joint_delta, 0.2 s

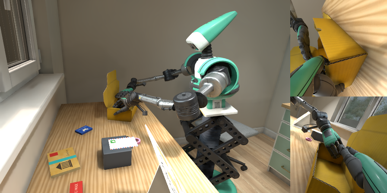R joints 63 48 -64 84 133 -46 -64, 554 -79 54, -2 55 -83, 37 78 51, 30, tips 56 104 74, 26 144 97, 4 153 102, -18 145 97, -41 121 87. L joints 77 51 -84 105 53 -28 -45, 604 89 48, 78 4 -63, 3 99 10, 8, tips 15 -36 123, 21 -61 125, 4 -58 123, -12 -57 122, -27 -59 109. Torso joints 196. Base. Camera 407 1104 495, 2 -95 -31, -100 -3 5

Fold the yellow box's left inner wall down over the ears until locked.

R613488410551356588709501t499500500i500500500m500500501r500499500l501502498 L497498499495498501500492t501481493i499513496m501509497r500501500l500501500 B500500500
